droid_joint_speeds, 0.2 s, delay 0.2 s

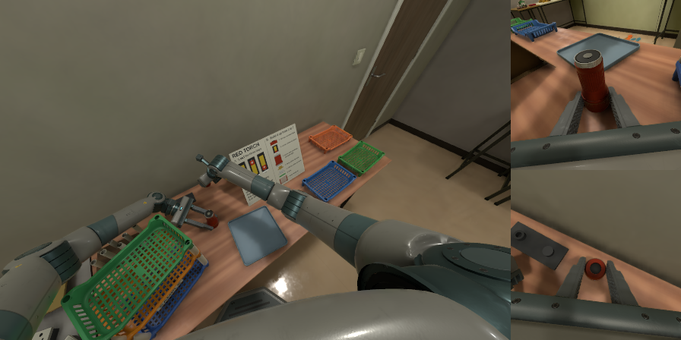R joints 42 3 -52 73 -152 64 9, 725 97 65, 44 36 -83, 64 -77 0, 41. L joints 46 33 -80 65 -50 67 -110, 513 89 19, -35 -81 -47, -92 39 0, 48. Torso joints 834. Base. Camera 132 -18 776, 64 -17 -75, -25 -97 0

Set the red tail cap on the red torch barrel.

[-0.03, 0.29, -0.04, 0.64, 0.43, 0.28, -0.27, 0.76, 0.00, 0.00, 0.00, 0.00, 0.00, 0.00, 0.00, 0.70, 0.000, 0.000, 0.000, 0.00]
